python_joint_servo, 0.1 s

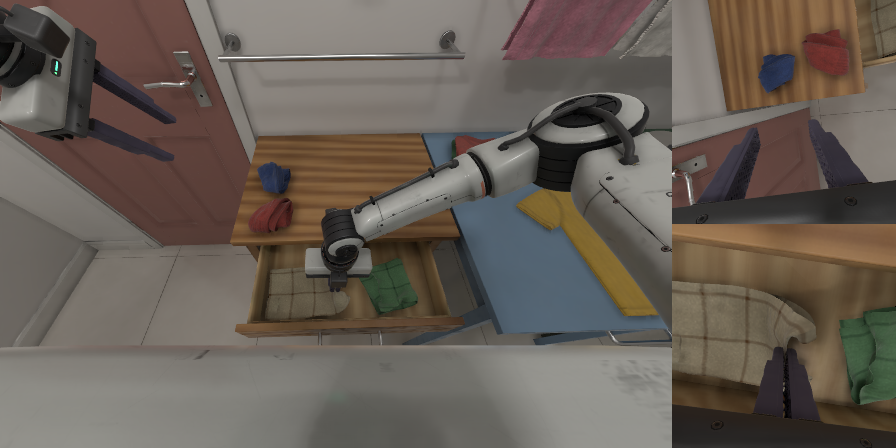R joints 87 9 -120 105 77 -59 -81, 330 3 760, 0 5 -100, 3 -100 -5, 3. L joints 89 73 -66 115 88 -83 -48, 493 306 1080, 46 -17 -87, -88 -2 -47, 60. Torso joints 367. Base. Head 0 56. Camera 141 0 1324, 56 0 -83, 0 -100 0
right.servo_j([1.512, 0.156, -2.089, 1.839, 1.344, -1.034, -1.409])
right.gripper.move(0.003)
left.servo_j([1.552, 1.269, -1.160, 2.014, 1.534, -1.451, -0.841])
left.gripper.move(0.060)
torso.move(0.367)
base.move(0.000, 0.000, 0.000)
head.move(0.000, 0.978)

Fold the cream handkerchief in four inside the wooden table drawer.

right.servo_j([1.523, 0.136, -2.067, 1.832, 1.369, -1.053, -1.409])
right.gripper.move(0.004)
head.move(-0.001, 0.975)
